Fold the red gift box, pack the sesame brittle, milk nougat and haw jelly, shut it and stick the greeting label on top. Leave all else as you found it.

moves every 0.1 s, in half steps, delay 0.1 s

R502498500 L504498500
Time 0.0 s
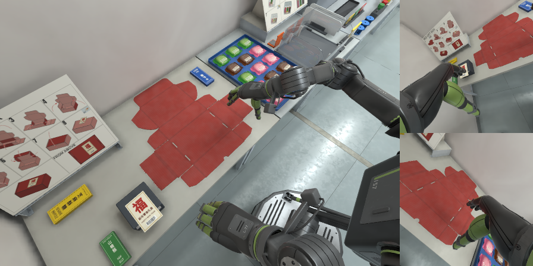C561 R539654360501600500417500556096t515488623i521606624m504606625r487607622l472604602e621633384 L516632262501600500584499445096t515512623i521394624m504394625r487393622l472396602e540622184

R502494500 L504494500
R504482500e500486500 L502482500e500486500
R504468500e500470500 L502466502e500470500
R504456502e500460500 L504456502e498462504
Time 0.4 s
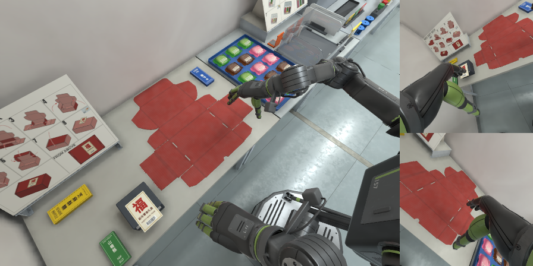C561 R539652360501600500417500556096t515488623i521606624m504606625r487607622l472604602e621632384 L515629262501600500584499446096t515512623i521394624m504394625r487393622l472396602e540621184

R504454502e498460498 L504454500e498462504
R502458500e498462500 L502458500e498464502
R502460498e498460500 L502458500e500460500
R502458500e500460500 L504458500e500460500
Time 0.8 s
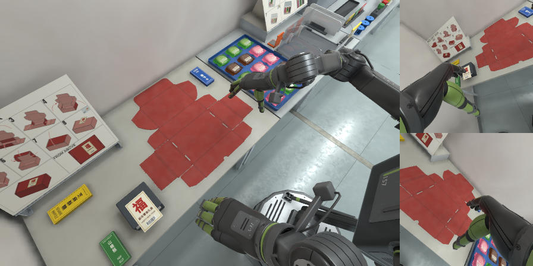C561 R539642360501600500417500556096t515488623i521606624m504606625r487607622l472604602e620623384 L515620262501600500584499445096t515512623i521394624m504394625r487393622l472396602e540612184

R504458502e500462500 L504458500e500460500
R504458500e500462500 L504458502e500460500
R504460500e500462500 L504460502e500462502
R502468500e500468500 L504466500e500470500
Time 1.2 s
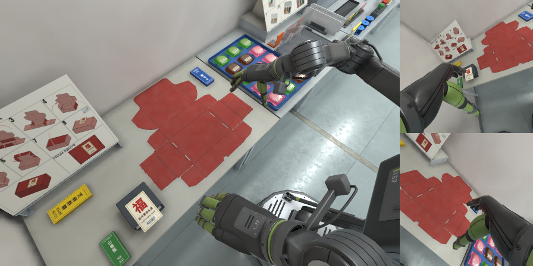C561 R539634360501600500417500556096t515488623i521606624m504606625r487607622l472604602e621614384 L515611262501600500584499445096t515512623i521394624m504394625r487393622l472396602e540603184

R502468502e500472500 L502468500e498472500
R504462500e500466500 L502462500e498464500
R504460500e500460500 L504460500e500458498
R504470500e502466500 L504470500e502462494
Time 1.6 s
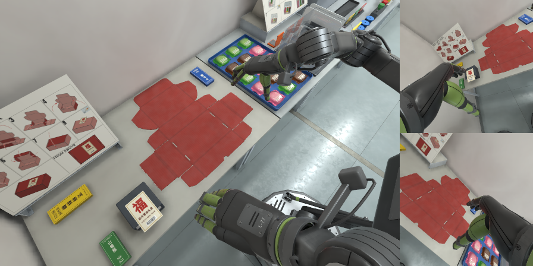C561 R539626360501600500417500556096t515488623i521606624m504606625r487607622l472604602e620607384 L515603262501600500584499445096t515512623i521394624m504394625r487393622l472396602e540596184

R504484500 L504482500
hold
hold
R502494500
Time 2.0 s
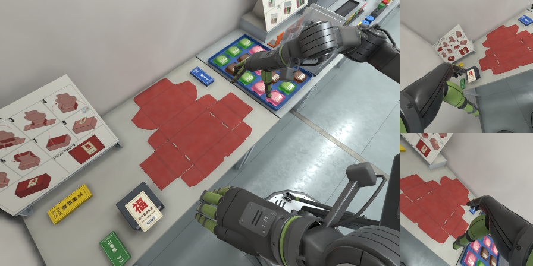C561 R539624360501600500417501556096t515488623i521606624m504606625r487607622l472604602e621602384 L515601262501600500584499446096t515512623i521394624m504394625r487393622l472396602e540591183

hold
hold
B503502495
B510507481
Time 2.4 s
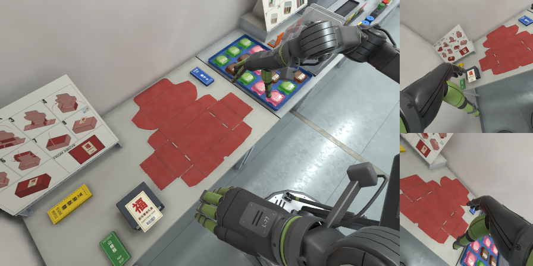C561 R539623360501600500417500556096t515488623i521606624m504606625r487607622l472604602e621602384 L515601262501600500584499445096t515512623i521394624m504394625r487393622l472396602e540591183

R500498502 B519512463
B526517448
B531520440
B532521439
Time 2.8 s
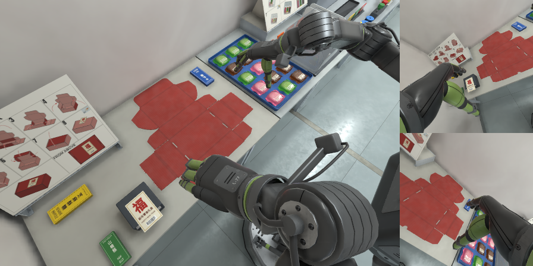C561 R541623373501600500425500566096t515488623i521606624m504606625r487607622l472604602e624602386 L506600278500600500576500436096t515512623i521394624m504394625r487393622l472396602e523591195

B530519444
B524515455
B515509471
hold
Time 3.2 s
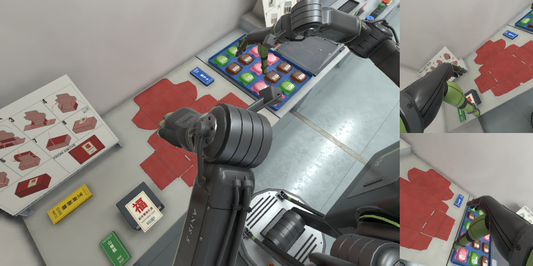C561 R543624389501600500436501576096t515488623i521606624m504606625r487607622l472604602e629602388 L493601301501600499566499424096t515512623i521394624m504394625r487393622l472396602e498591217

hold
hold
hold
hold
